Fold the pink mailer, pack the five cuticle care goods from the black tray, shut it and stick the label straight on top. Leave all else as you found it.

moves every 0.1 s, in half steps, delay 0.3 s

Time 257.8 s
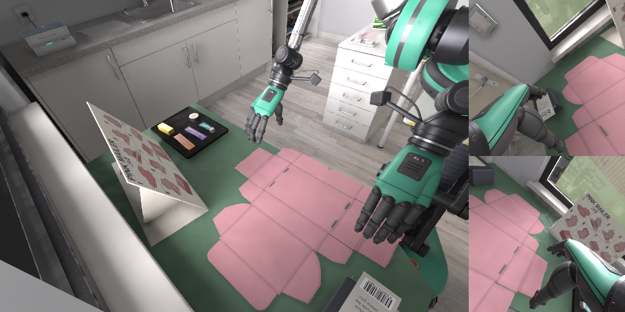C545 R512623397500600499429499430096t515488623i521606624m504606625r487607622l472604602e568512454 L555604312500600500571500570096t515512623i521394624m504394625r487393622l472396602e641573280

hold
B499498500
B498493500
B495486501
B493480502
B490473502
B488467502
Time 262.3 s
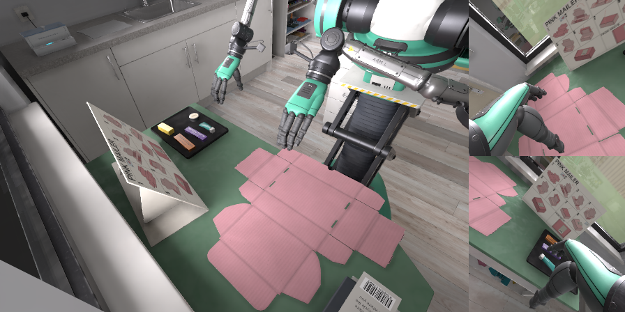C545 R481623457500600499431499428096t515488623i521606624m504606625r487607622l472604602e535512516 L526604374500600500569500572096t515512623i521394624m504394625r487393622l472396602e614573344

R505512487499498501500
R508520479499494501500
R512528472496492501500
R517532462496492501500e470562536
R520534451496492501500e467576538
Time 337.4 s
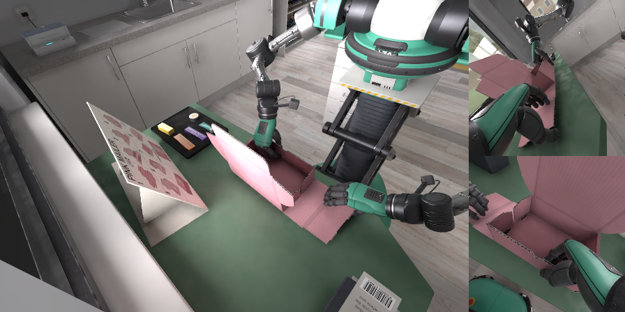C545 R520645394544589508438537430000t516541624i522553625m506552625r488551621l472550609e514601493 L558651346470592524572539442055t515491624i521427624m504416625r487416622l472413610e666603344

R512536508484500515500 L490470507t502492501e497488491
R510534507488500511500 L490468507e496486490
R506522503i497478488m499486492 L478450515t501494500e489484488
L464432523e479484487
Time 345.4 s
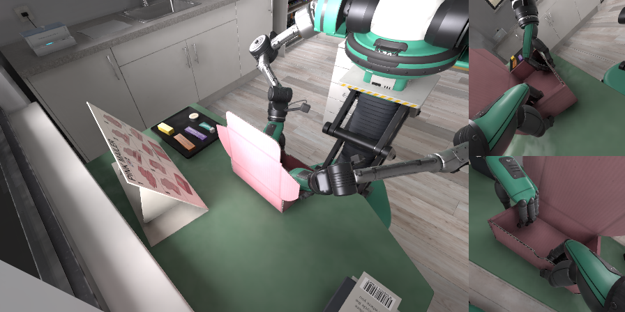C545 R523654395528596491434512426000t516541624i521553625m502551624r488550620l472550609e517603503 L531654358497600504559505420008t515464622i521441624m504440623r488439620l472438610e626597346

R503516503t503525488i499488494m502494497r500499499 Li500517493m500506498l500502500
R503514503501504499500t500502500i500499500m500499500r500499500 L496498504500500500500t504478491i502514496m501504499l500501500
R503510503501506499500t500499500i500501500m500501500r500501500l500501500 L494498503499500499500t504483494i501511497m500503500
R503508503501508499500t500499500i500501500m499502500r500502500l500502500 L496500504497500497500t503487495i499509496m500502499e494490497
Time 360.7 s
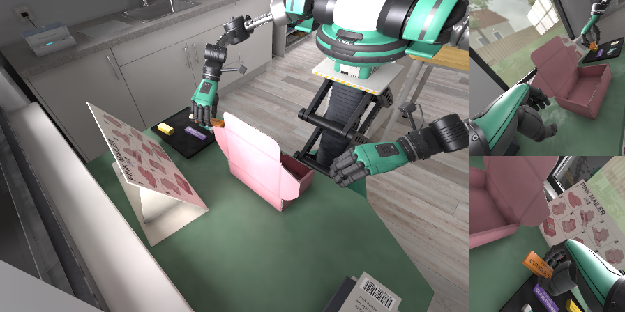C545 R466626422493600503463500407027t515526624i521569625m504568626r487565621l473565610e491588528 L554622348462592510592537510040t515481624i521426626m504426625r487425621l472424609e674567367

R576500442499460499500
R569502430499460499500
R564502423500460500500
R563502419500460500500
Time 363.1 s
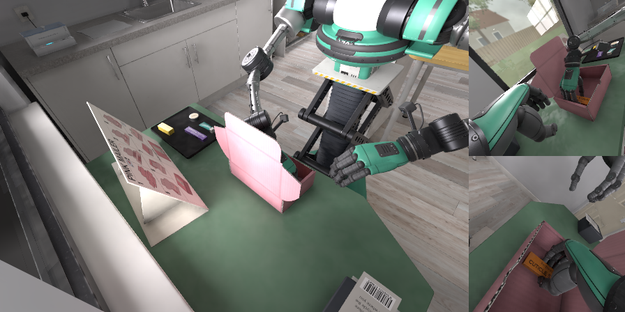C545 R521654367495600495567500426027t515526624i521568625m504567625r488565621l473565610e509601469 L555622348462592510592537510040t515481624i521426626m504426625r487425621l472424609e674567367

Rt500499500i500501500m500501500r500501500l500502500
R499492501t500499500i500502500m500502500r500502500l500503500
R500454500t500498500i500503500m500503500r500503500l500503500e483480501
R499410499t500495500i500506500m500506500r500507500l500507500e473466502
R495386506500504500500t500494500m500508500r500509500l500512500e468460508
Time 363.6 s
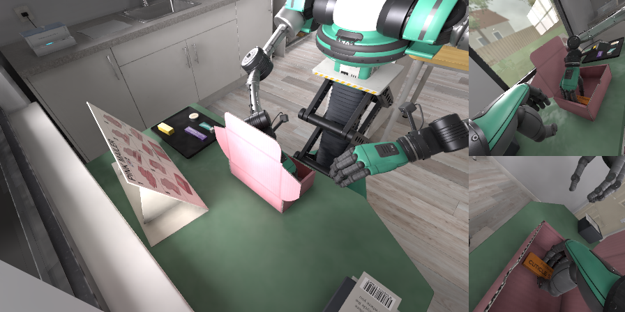C545 R521654368495600495567500426030t515524624i521569626m504568625r488566621l473566610e508601469 L554622348462592510592537510040t515481624i521426626m504426625r487425621l472424609e674567367

R488390519500510500500m500505500
R473416540500522500500
R458450562501532499500i500501500l500501500
R447480577501538499500
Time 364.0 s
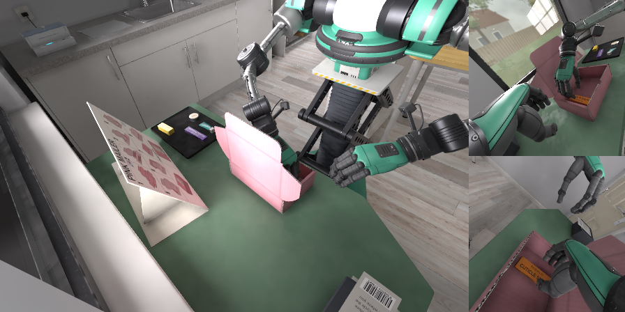C545 R520636368494600495566500424042t515518624i521575626m504576626r488575621l473577610e502594471 L554622348462592510592537510040t515481624i521426626m504426625r487425621l472424609e674567367

R446492578500540500500
R447498577500540500500
R447498577503540500500
R447498577503540500500
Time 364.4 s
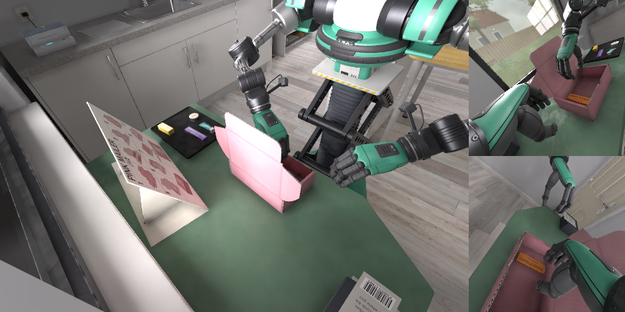C545 R512627381494600496547500412044t515517624i521576626m504577625r488576621l473579610e494595488 L554622348462592510592537510040t515481624i521426626m504426625r487425621l472424609e674567367

R447498577501542499500e486488585
R447496577500542500500
R447498577501540501500
R447500577501540501500
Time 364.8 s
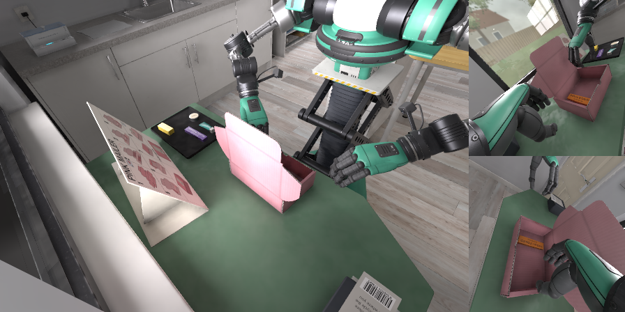C545 R502627395493600498523500403044t515517624i521576626m504577625r488576621l473579610e491595501 L554622348462592510592537510040t515481624i521426626m504426625r487425621l472424609e674567367

R444502574501540501500
R441506571501540499500
R441512568501540499500
R437520564501540501500
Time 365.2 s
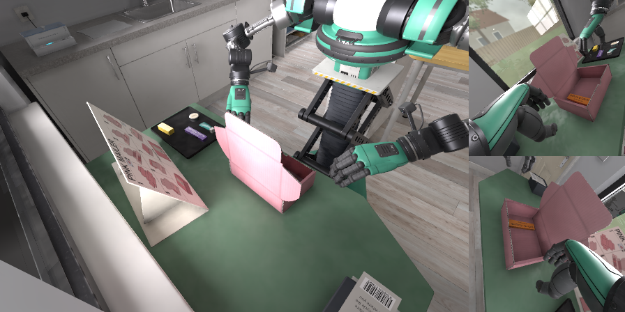C545 R492626411493600500494499400044t515517624i521576626m504577625r488576621l473579610e490592519 L554622348462592510592537510040t515481624i521426626m504426625r487425621l472424609e674567367

R437526561501540501500
R434528559501540501500
R433528560500540500500
R433528560500540500500
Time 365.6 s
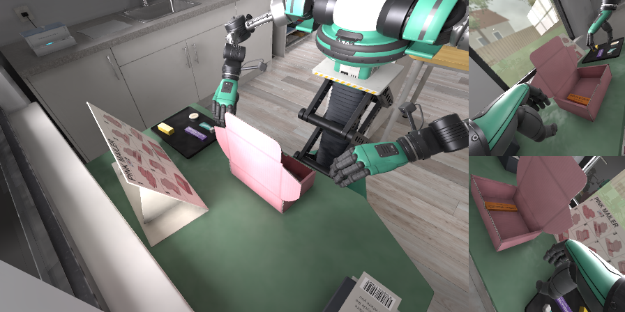C545 R480629425494600502466500406044t515517624i521576626m504577625r488576621l473579610e492588532 L554622348462592510592537510040t515481624i521426626m504426625r487425621l472424609e674567367

R433528560501540501500
R434528559501540501500e506484522
R438528554501538501500e505486518
R460518537500526500500
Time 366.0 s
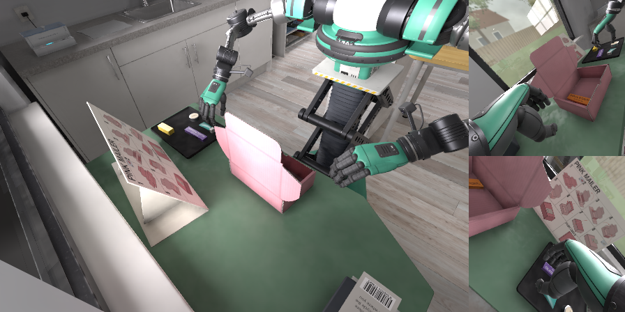C545 R466635437495600504441500419044t515517624i521576626m504577625r488576621l473579610e495585541 L554622348462592510592537510040t515481624i521426626m504426625r487425621l472424609e674567367

hold
hold
R501498499
hold
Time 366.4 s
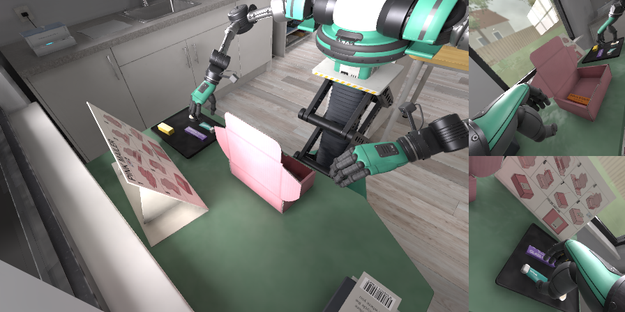C545 R454640448496600505423500436044t515517624i521576626m504577625r488576621l473579610e496583544 L554622348462592510592537510040t515481624i521426626m504426625r487425621l472424609e674567367

hold
R500530503501502501500
R500556506501504501500
R502560504500504500500
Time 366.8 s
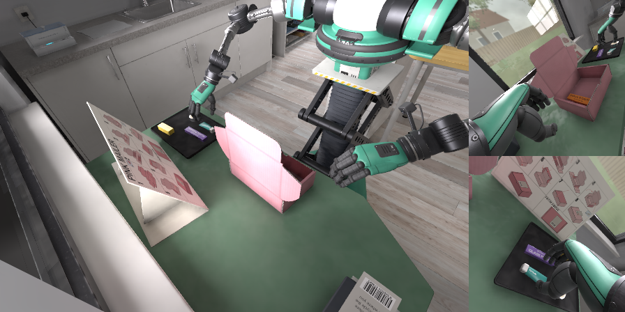C545 R454640448496600505422500437044t515517624i521576626m504577625r488576621l473579610e496582544 L554622348462592510592537510040t515481624i521426626m504426625r487425621l472424609e674567367

R499540501
R500530500
R500526503
R501516501
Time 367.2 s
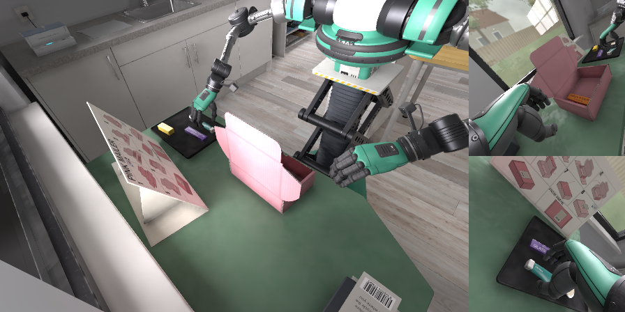C545 R454650449496600506421500439044t515517624i521576626m504577625r488576621l473579610e497586543 L554622348462592510592537510040t515481624i521426626m504426625r487425621l472424609e674567367

R500506500
hold
hold
Rt500503500i500496500m500497500r500498500l500499500
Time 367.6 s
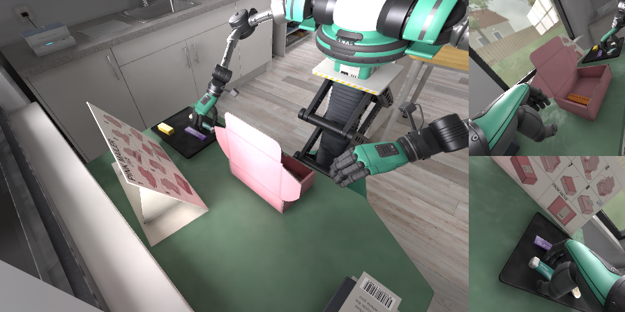C545 R454654449496600506421500439044t515517624i521576626m504577625r488576621l473579610e497587543 L554622348462592510592537510040t515481624i521426626m504426625r487425621l472424609e674567367

Rt500509500i500491500m500491500r500492500l500494500
Rt500512500i500487500m500488500r500488500l500490500
Rt500511500i500494500m500489500r500489500l500490500
Rt500504500i500493500m500494500r500495500l500491500
Rt500500499i500498499m500499499r500495500
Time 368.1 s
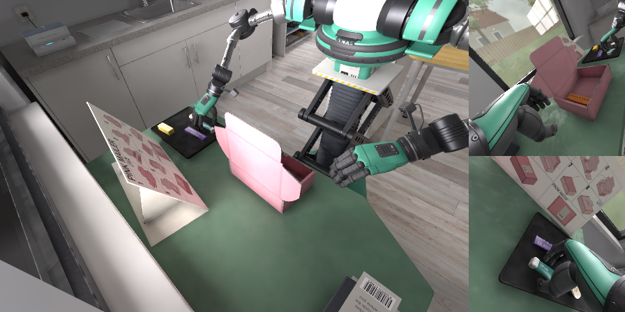C545 R454654449496600506421500439032t515523624i521570626m504571626r488571621l473575610e497588543 L554622348462592510592537510040t515481624i521426626m504426625r487425621l472424609e674567367

Rt501506498i499495498m500498498r500495500l500494499
Rt501514496i499493498m500497498
R500496500t502517495i499492498m500496499
R500482500i500492498r500497499
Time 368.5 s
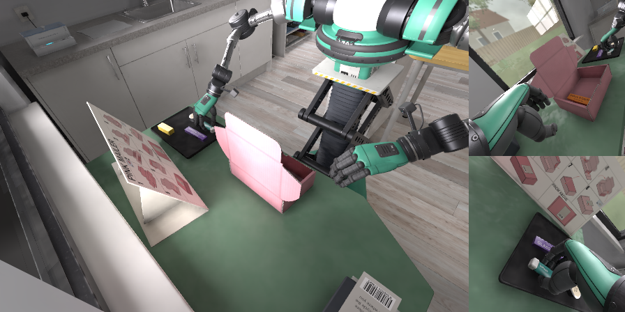C545 R454654449496600506421500439022t515527624i521563625m504565625r488562622l473564610e497588543 L554622348462592510592537510040t515481624i521426626m504426625r487425621l472424609e674567367

R500464500t501515496i500490497m500495499l500498500
R500438500
R501424501m501494498
R500444500
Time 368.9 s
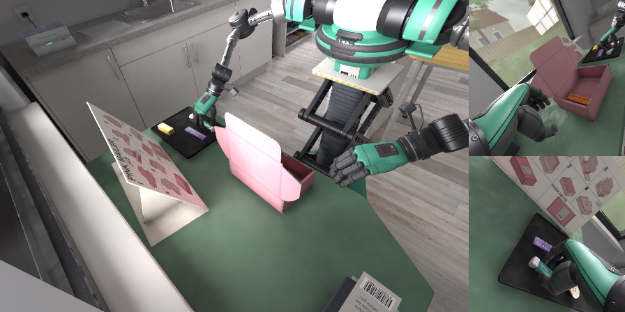C545 R454652449496600506421500439019t516530624i521564626m504564625r488559621l473561609e497587543 L554622348462592510592537510040t515481624i521426626m504426625r487425621l472424609e674567367

R500478500
hold
R500500500
R500492500
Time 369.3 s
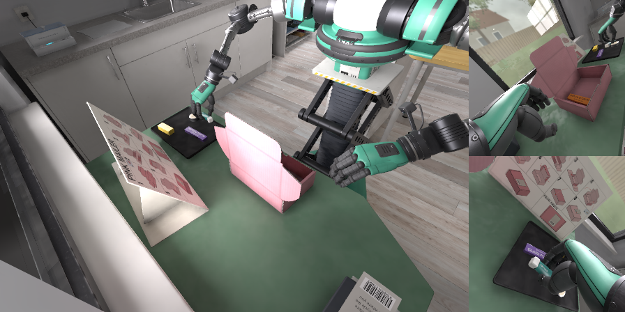C545 R454640449495600506421500439019t516530624i521563625m504564626r488557621l473559609e496583545 L555622348462592510592537510040t515481624i521426626m504426625r487425621l472424609e674567367

R504460498500498500500
R511430491500494500500
R529432475500482500500
R547456456500468500500t500515495
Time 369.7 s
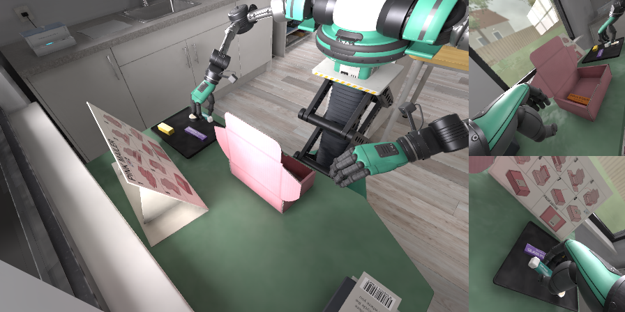C545 R454637449496600506421500438019t516530624i521563625m504564626r488557621l473559609e496582545 L554622348462592510592537510040t515481624i521426626m504426625r487425621l472424609e674567367

R558480447501460499500
R559490446500458500500e491512475
R561496447499460499500e491512472
R561496447499460499500e491516469
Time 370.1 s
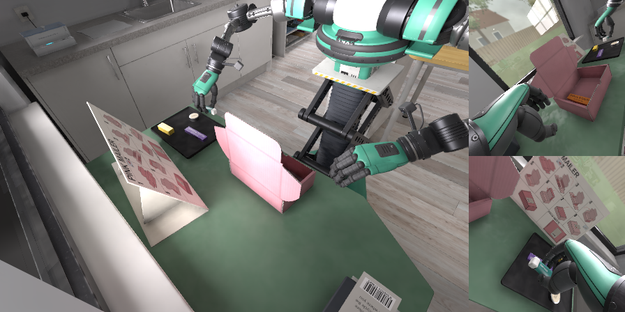C545 R461627443494600505432500427019t515530624i521563625m504564626r488557621l473559609e495581544 L555622348462592510592537510040t515481624i521426626m504426625r487425621l472424609e674567367

R561498444499460499500e490520464
R559498446500460500500
R558496444500460500500
R558498444499458499500
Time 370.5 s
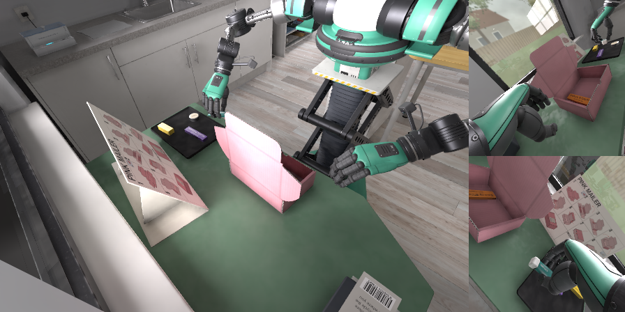C545 R473626432494600503455500411019t515530624i521563625m504564626r488557621l473559609e493584538 L554622348462592510592537510040t515481624i521426626m504426625r487425621l472424609e674567367

R555498442499458499500
R550500440499460499500
R550500438500460500500
R549500436500460500500
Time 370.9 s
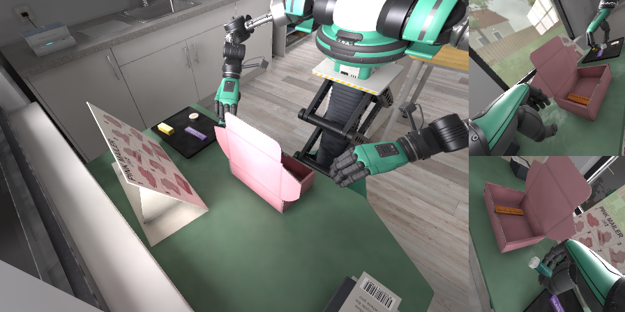C545 R486626418493600501486500401019t515530624i521563625m504564626r488557621l473559609e491590526 L554622348462592510592537510040t515481624i521426626m504426625r487425621l472424609e674567367

R549500436500460500500
R546500436499460499500
R546500436499460499500
R547502435499460499500
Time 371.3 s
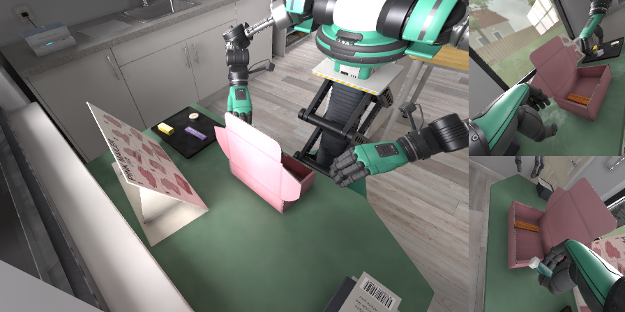C545 R495626407493600500511500401019t515530624i521563625m504564626r488557621l473559609e490593516 L554622348462592510592537510040t515481624i521426626m504426625r487425621l472424609e674567367

R547500435500460500500
R547504435500460500500
R546512436499460499500
R543528439499462499500
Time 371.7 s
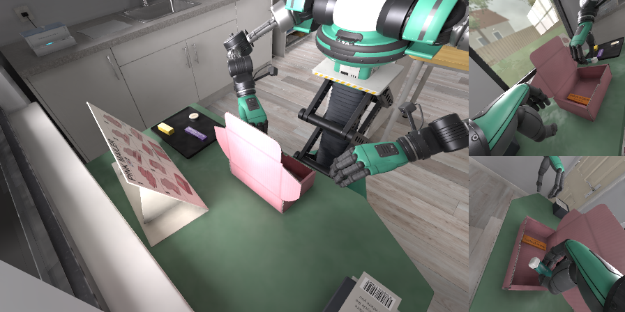C545 R504627393494600497539500408019t515530624i521563625m504564626r488557621l473559609e491595500 L554622348462592510592537510040t515481624i521426626m504426625r487425621l472424609e674567367

R530560454500472500500e528510447
R513586468499484501500e526520469
R500592486e522526488
R497582494
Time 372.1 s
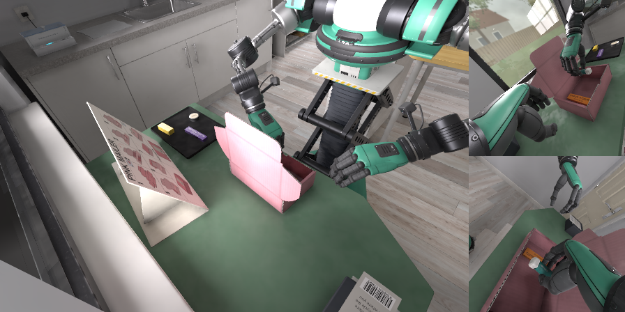C545 R513631381495600496563500422019t515530624i521563625m504564626r488557621l473559609e496595484 L554622348462592510592537510040t515481624i521426626m504426625r487425621l472424609e674567367

R496566499
R499552499
R499528499
R499512501500500500500
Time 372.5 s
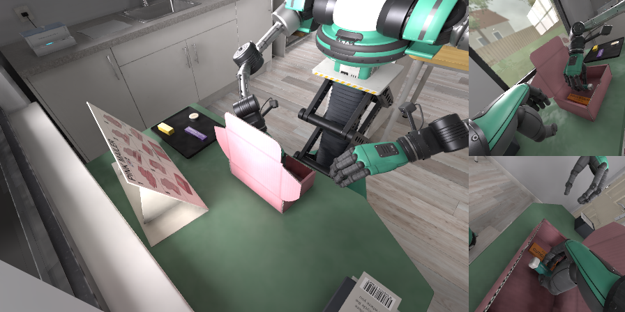C545 R514650377495600496566500425019t515530624i521563625m504564626r488557621l473559609e502601479 L554622348462592510592537510040t515481624i521426626m504426625r487425621l472424609e674567367

Rt499515496m500494497r500501501
hold
Rt499511497i500492498m500496498
R499500501t500504499i500498500m500499500r500501500
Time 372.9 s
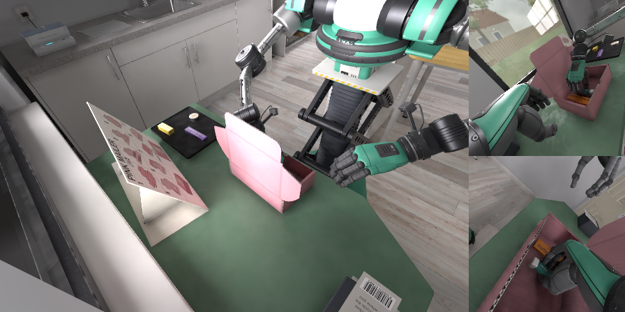C545 R514653377494600495566500425019t515530624i521563625m504564626r488557620l473559609e503602479 L555622348462592510592537510040t515481624i521426626m504426625r487425621l472424609e674567367

Rt500500499i500501500m500501501l500501500
Rt500499500i500501500m500501501l500502500
R499492499t500498500i500502500m500502500r500502500l500503500
R499452499t500498500i500502500m500503500r500503500l500503500
R499410501t500495500i500506500m500506500r500508500l500507500
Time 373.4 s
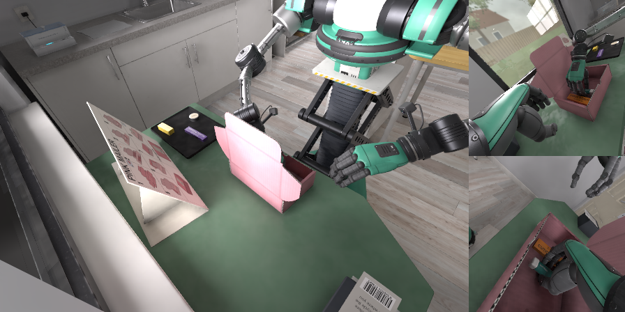C545 R513653377494600495566500425021t515528624i521565626m504565626r488558620l473560609e503602479 L554622348462592510592537510040t515481624i521426626m504426625r487425621l472424609e674567367

R495386509500502500500t500490500i500511499m500510499r500512501l499516501
R489392520500504500500t500485500i500515499m500514499r500515501l499517501e469460515
R470418546503512500500i500512500m500512500r500517501l501512500e462470544
R453452574503518500500m500507500l501508499e461484573
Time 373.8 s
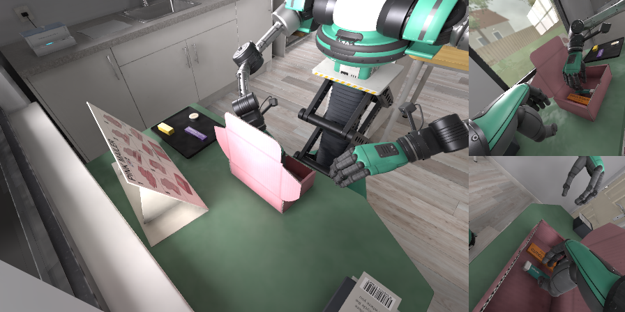C545 R513642377494600495566500425030t515524624i521569626m504570626r488564620l473567609e501599479 L554622348462592510592537510040t515481624i521426626m504426625r487425621l472424609e674567367

R438480592503522500500r500507500l500505499
R434490597503524500500
R435498598506524500500
R437498597506524500500
